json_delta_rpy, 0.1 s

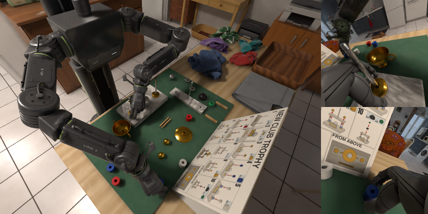R 713 -224 30, 7 28 -96, 97 -26 0, 35, tips 12 14 105, 20 62 106, 5 61 105, -8 34 55, -18 33 50. L 404 -83 57, -19 -19 -96, -71 71 0, 47, tips 12 -8 105, 20 -69 106, 5 -66 104, -8 -35 48, -18 -35 44. Base. Camera 777 -321 657, -39 47 -79, 74 67 3

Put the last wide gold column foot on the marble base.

{"right": {"grip": 0.32, "thumb": {"thumb_x": 0.0, "thumb_y": 2.2, "thumb_z": 0.0}, "index": {"index_x": 0.0, "index_y": -1.8, "index_z": 0.0}, "middle": {"middle_x": 0.0, "middle_y": -1.6, "middle_z": 0.0}}, "left": {"grip": 0.71, "middle": {"middle_x": 0.0, "middle_y": -1.8, "middle_z": 0.2}, "ring": {"ring_x": 0.0, "ring_y": -1.6, "ring_z": -0.9}, "little": {"little_x": -1.1, "little_y": -0.7, "little_z": -1.0}}}
